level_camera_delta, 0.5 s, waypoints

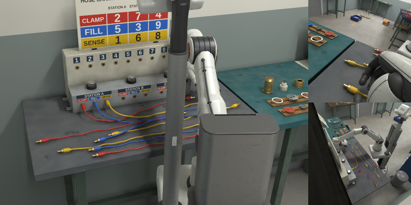R 292 891 1699, 31 94 16, 45 0 -89, 12, tips 25 43 154, 25 91 157, 9 62 106, -14 57 94, -30 56 85. Base. Camera 926, 1 49 87, 100 -2 0

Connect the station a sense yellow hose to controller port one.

R511516492500498500496t500503499i500496499m500500500r500501500l501500499 B500500500
